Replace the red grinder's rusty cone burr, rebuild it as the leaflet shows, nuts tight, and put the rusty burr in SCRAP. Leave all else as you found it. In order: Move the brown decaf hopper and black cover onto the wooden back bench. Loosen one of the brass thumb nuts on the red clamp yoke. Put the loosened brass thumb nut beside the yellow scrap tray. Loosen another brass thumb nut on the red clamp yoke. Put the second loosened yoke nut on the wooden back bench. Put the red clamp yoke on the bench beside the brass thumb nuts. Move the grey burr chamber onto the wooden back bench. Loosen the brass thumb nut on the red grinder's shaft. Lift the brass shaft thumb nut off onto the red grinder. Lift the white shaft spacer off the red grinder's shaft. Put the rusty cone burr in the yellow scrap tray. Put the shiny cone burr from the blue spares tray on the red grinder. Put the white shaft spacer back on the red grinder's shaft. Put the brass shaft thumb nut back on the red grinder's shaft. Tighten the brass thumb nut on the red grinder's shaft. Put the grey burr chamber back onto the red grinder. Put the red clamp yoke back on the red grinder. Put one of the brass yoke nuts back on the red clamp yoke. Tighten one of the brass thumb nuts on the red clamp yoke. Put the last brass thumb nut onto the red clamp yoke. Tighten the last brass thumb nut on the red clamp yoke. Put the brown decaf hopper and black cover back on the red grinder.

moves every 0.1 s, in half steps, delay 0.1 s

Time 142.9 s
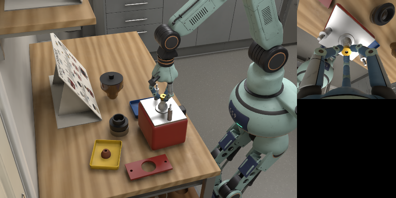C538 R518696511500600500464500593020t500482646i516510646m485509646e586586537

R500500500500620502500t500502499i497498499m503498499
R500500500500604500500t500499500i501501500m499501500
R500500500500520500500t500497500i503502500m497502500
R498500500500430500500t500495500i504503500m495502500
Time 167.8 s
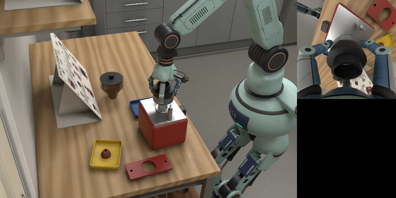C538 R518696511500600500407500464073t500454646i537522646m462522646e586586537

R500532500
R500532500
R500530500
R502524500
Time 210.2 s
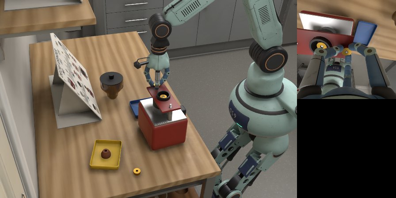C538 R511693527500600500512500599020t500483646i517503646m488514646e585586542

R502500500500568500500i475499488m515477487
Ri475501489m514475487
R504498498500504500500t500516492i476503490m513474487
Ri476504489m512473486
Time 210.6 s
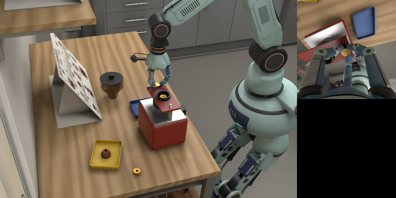C538 R511693527500600500550500586018t500483646i515501645m489515646e585586542

Rt500513494i482500492m512480490
Rt500504498i494500498m504494498
Rt500499500i501499500m500501500
Rt500497500i503501500m497502500
Rt500495500i503502500m495502500
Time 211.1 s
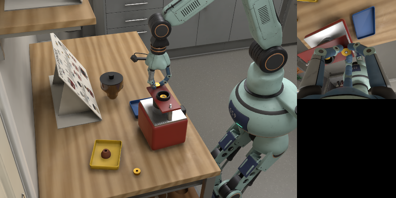C538 R511693527500600500551500586022t500481646i517502646m489517646e585586542

Rt500492500i506508500m491501500
Rt500495500i507509500m492498500
Ri504510500m494497500
Ri501505500m497497500
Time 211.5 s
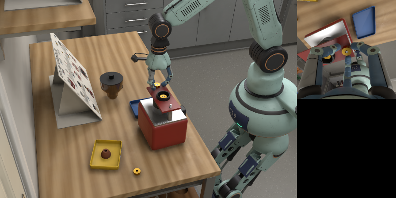C538 R512693527500600500550500586035t500474646i523509646m480516646e585586542

Rm498498500
Ri499500500
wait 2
R498480500
R496464494500494500500
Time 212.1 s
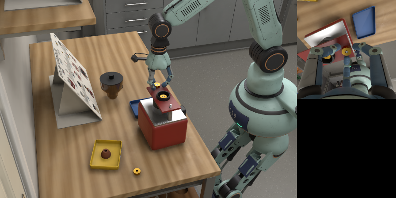C538 R512693527500600500550500586036t500474646i523513646m478514646e585586542

R484468472500472500500
R468484448500446500500
R453504422500422500500
R447520406500406498500
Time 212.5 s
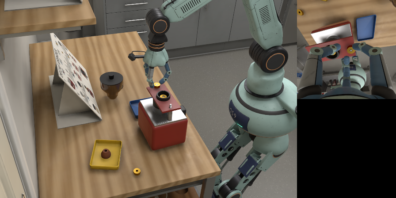C538 R508687521500600500531500595036t500474646i523513646m478514646e584587540

R453536400500398498500
R463550400500396500500
R475564402498396500500
R483572406498396500500
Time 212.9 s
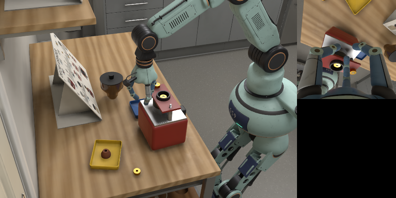C538 R498694500501600501459499591036t500474646i523513646m478514646e571596531

R491576410498396500500
R497578412498398500500
R497582412498396500500
R495580414498398500500
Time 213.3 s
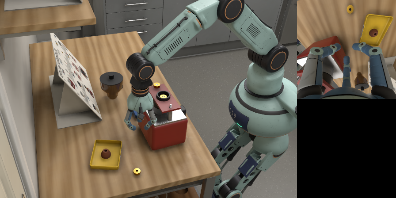C538 R496710480501600501407500536036t500474646i523513646m478513646e563608519

R493582416498396500500
R491580424498402502500
R492572444498426502500
R494560468498452500500
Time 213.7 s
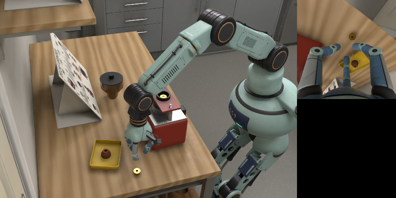C538 R495727463500600501407500462036t500474646i523513646m478513646e556623507

R496534488500476500500
hold
hold
hold
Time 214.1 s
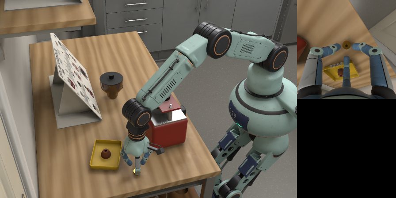C538 R494735458500600501419501442036t500474646i523513646m478513646e554630504

R500520500498500500500
R500540500t500504500i496499500m503498500
R500542500
R500532500t500504500i496498500
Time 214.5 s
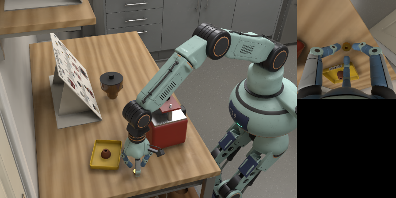C538 R494740458500600500418500442035t500475646i523513646m478513646e553632504

R500518500t500504500i497498500m503498500
Rt500504500i497498500m503498500
Ri497498501
Rt500504500i497498500m503498500
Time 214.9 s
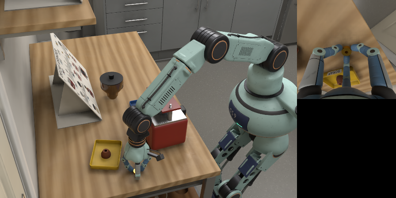C538 R494743458500600500418500442026t500480646i518511646m481511646e553635503

R500500500t500499500i501500500m503498500
R500484502500496500500t500501499i498499499m501499499
R502464502500486500500t500505498i492496497m506496497
R504442504500464500500t500510496i487493494m510494495
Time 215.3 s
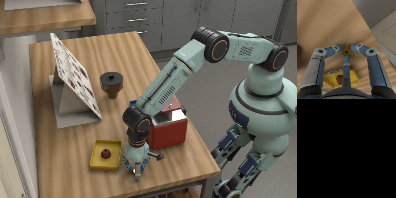C538 R494742458500600500419500441025t500480647i518510647m483510647e553634503

R508430508502440500500t500508497i490494496m508495496
R516422518502422500500t500508497i491494496m509495496
R524420528500410500500i490493495m511494495
R532422536500404500500t500510496i488493494m512493494
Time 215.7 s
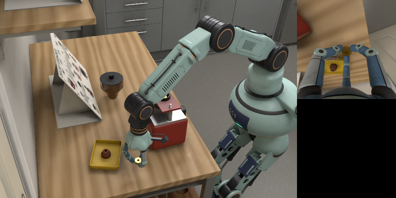C538 R496728460500600500449500414022t500482646i516509646m483509646e557623506

R538426540502404498500i487493493
R540426542502404498500t500510495
R540428542502404498500
R542430542502404498500
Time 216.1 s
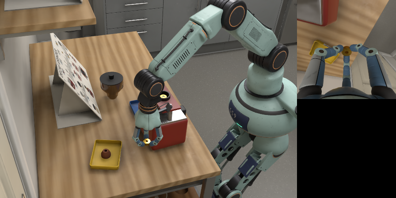C538 R504712469500600499518499402021t500482646i516509646m484510646e566608514

R540430542502404498500
R540430546502402500500
R540432550502402500500
R540440556502404498500
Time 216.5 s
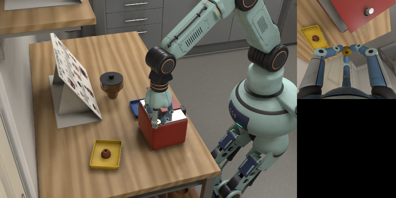C538 R513697478499600500579500438021t500482646i516509646m484510646e577595523

R540448560502406498500
R540462560502414498500
R534482552502432498500
R520506534502460498500
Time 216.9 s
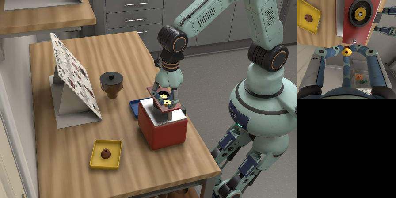C538 R521685491499600500600501503021t500482646i516509646m484510646e588586533

R508524514
R502520504
R500506500500500500500
hold
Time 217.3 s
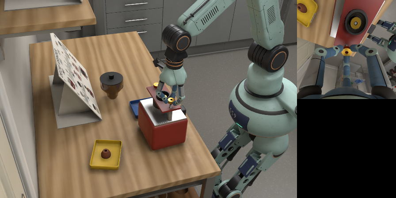C538 R524688495500600500598500520021t500482646i516509646m484510646e590585535

hold
R498506500
R498514500
R500516500
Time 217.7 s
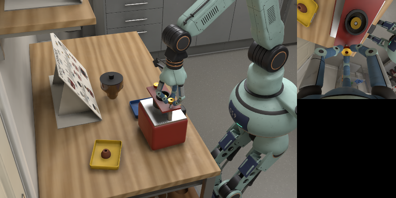C538 R524689495500600500598500520021t500482646i516509646m484510646e590585535

R500514500
R500514500
R500512500
R500508500
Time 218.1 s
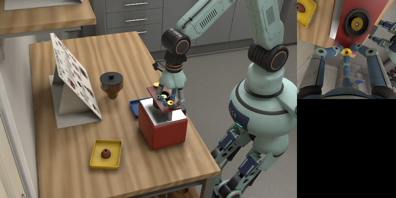C538 R524692495500600500598500520021t500482646i516509646m484510646e589586534

R500502500
hold
hold
R500502500500550500500
R500502500500600500500
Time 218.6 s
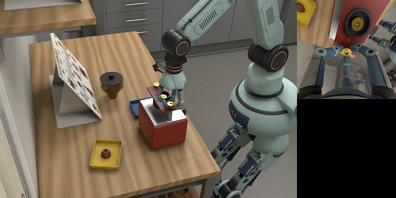C538 R524693495500600500598500520021t500482646i516509646m484509646e588586534

R500502500500618502500
R500502500500622502500
R500500500498620500500
R500502500498622500500
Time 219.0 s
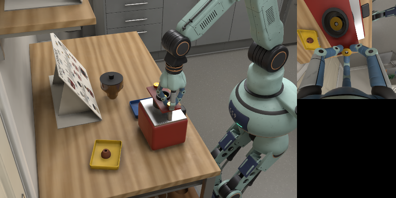C538 R524693495500600500583500444020t500482646i516509646m485510646e588586534

R500502500500622500500
R500500500500620500500
R500500500500620500500t500509496m511491494
R500502500500620500500
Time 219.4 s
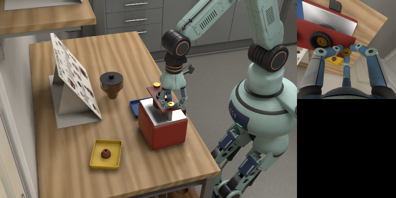C538 R524693495500600500507500400020t500482646i516508646m485510646e588586534

R500502500500620502500
R500500500500620502500
R500500500498622500500
R500500500498620500500
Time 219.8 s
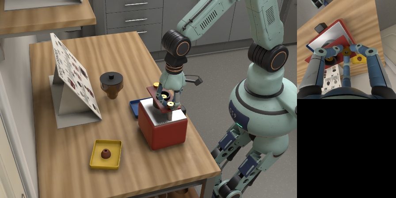C538 R524693495500600500426500433020t500482646i516509646m484510646e588586534

R500500500500620500500
R500500500500620500500
R500500500500620502500
R500500500500620502500
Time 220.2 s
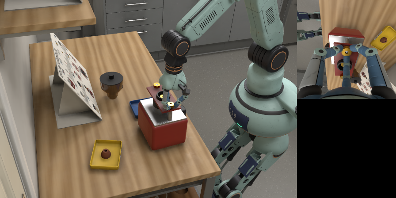C538 R524693495500600500401500516020t500482646i516508646m484509646e588586534

R500500500498618502500
R500500500498620500500
R500500500500620500500
R500500500500620500500t500507497i490496496m508493496
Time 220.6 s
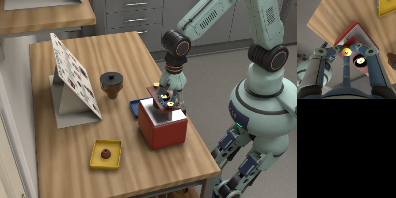C538 R524693495500600500451500587020t500482646i516508646m484509646e588586534

R500500500500620502500t500503499i497499499m503498499
R500500500500604502500t500499500i501500500m499501500
R500500500500520500500t500497500i503502500m497502500
R500502500500430498500t500496500i503502500m496502500
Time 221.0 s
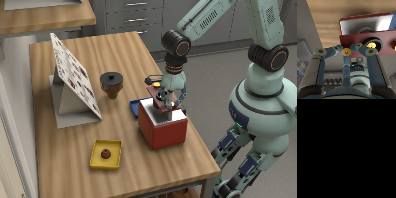C538 R524693495500600500533500594022t500481646i517509646m484510646e589586534

R500502500500388500500
R500500500500382500500t500498500i502501500
R500498500500380500500t500498500i502502500m498501500
R500500500500380500500
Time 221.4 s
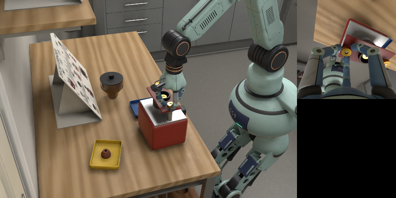C538 R524693495500600500467500595030t500477646i520511646m480512646e588586534

R500500500502380500500
R500500500502380498500t500499500
R500500500500380498500
R500500500500380500500
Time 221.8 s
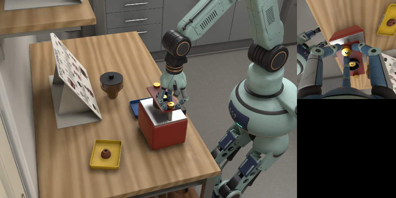C538 R524693495500600500406500533033t500476646i522512646m479513646e588586534

R500500500500380500500
R500500500502380500500
R500500500502382500500
R500500500500380498500
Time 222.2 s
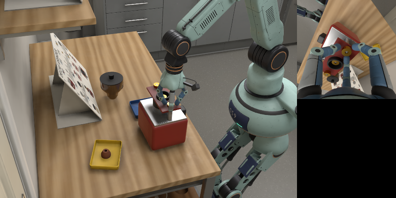C538 R524693495500600500415500447034t500475646i522512646m479513646e589586534

R500500500500380498500
R500500500500380500500
R500500500502380500500
R500500500502380500500
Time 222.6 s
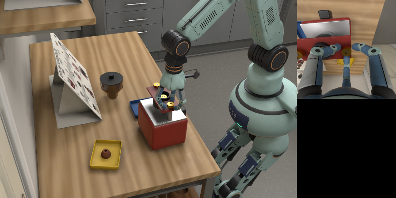C538 R524693495500600500489500401034t500475646i522512646m479513646e589586534

R500500500500380500500
R500500500500380500500
R500500500502382500500
R500500500502380500500t500504500i496498500m503498500
